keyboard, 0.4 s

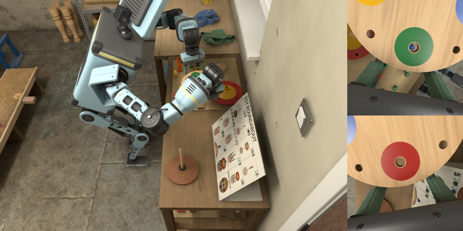R 101 953 841, -7 98 19, 96 1 29, 68. L 45 952 1027, 5 98 -19, -96 -1 -29, 68. Base. Camera 1190, -5 78 62, 100 6 0

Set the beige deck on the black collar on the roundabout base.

R> x1 L> x1 B 0 -7 -0.6
